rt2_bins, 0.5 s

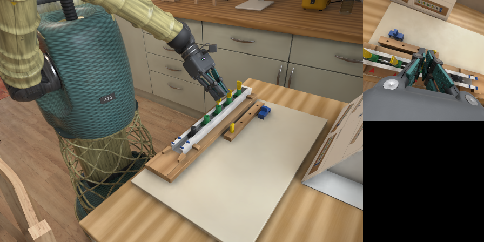R 533 263 133, 67 17 -72, 24 -97 0, 5. Base. Camera 1089 -270 587, -67 45 -59, 60 79 -8

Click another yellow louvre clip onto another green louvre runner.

0 128 128 119 128 128 128 255 128 128 128
